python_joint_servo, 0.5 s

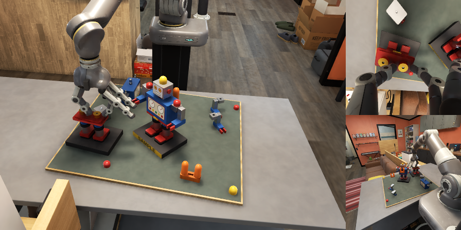R joints 20 51 2 63 -23 77 -130, 726 -224 163, 0 0 -100, 0 100 0, 33, tips 0 -29 176, 30 122 159, 0 27 178, -30 125 157. Torso joints 788. Base. Camera 1499 43 752, -80 -1 -60, -4 100 5
arm.servo_j([0.342, 0.895, 0.032, 1.099, -0.408, 1.351, -2.266])
arm.gripper.move(0.033)
arm.move_thumb(0.000, -0.029, 0.176)
arm.move_index(0.030, 0.122, 0.159)
arm.move_middle(0.000, 0.027, 0.178)
arm.move_ring(-0.030, 0.125, 0.157)
torso.move(0.788)
base.move(0.000, 0.000, 0.000)

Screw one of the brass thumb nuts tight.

arm.servo_j([0.351, 0.896, 0.048, 1.098, -0.421, 1.351, -2.343])
arm.move_thumb(0.000, -0.028, 0.176)
arm.move_index(0.030, 0.126, 0.156)
